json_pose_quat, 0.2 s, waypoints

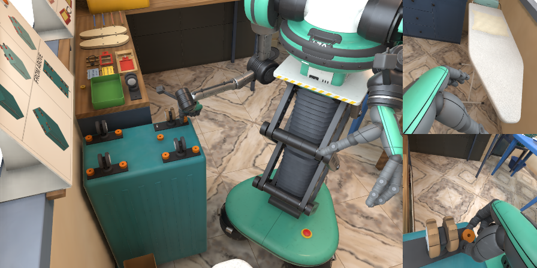R 198 -436 732, 6 -25 -97, -97 -24 1, 9, tips 15 29 124, 16 63 125, 6 44 72, -10 40 64, -21 39 57. L 484 211 1109, 59 -40 -70, -36 -91 21, 96, tips 15 12 123, 21 -106 124, 4 -106 125, -13 -107 122, -28 -104 102. Base. Camera 944 232 1568, -58 -45 -68, -60 80 -2
{"right": {"position": [0.198, -0.436, 0.732], "rotation": [0.083, 0.781, -0.610, 0.101], "gripper": 0.009, "thumb": [0.015, 0.029, 0.124], "index": [0.016, 0.063, 0.125], "middle": [0.006, 0.044, 0.072], "ring": [-0.010, 0.040, 0.064], "little": [-0.021, 0.039, 0.057]}, "left": {"position": [0.484, 0.211, 1.109], "rotation": [0.166, 0.913, -0.136, 0.347], "gripper": 0.096, "thumb": [0.015, 0.012, 0.123], "index": [0.021, -0.106, 0.124], "middle": [0.004, -0.106, 0.125], "ring": [-0.013, -0.107, 0.122], "little": [-0.028, -0.104, 0.102]}, "base": [0.000, 0.000, 0.000]}

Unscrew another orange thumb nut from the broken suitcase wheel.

{"right": {"rotation": [0.054, 0.913, -0.387, 0.119], "gripper": 0.000, "thumb": [0.017, 0.041, 0.120], "index": [0.018, 0.049, 0.121], "middle": [0.006, 0.044, 0.069], "ring": [-0.010, 0.040, 0.061], "little": [-0.020, 0.040, 0.055]}, "left": {"position": [0.483, 0.211, 1.109], "rotation": [0.166, 0.913, -0.137, 0.348]}}
